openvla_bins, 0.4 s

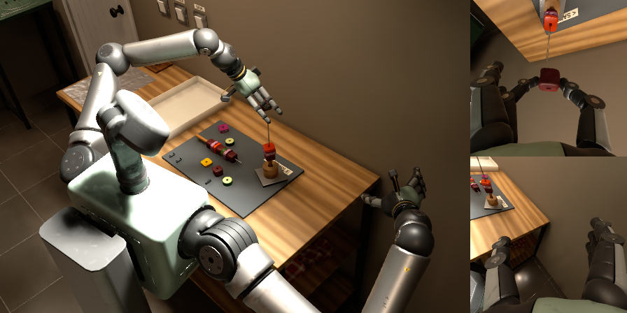R 415 84 1254, 12 -30 95, 91 -35 -23, 126, tips 0 -75 145, 23 74 147, 0 74 147, -23 74 147. L 96 -176 1550, 57 52 63, -29 -60 75, 29, tips 0 25 145, 23 -78 145, 0 -22 146, -23 -82 144. Base. Camera 1249, -9 -74 -66

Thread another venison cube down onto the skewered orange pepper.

128 128 128 128 128 128 255 128 128 128 128 128 128 128 128 128 128 128 128 131 133 125 128 129 130 28 128 128 128 128 128 128 128 128 128 128 128 128 128 128 128
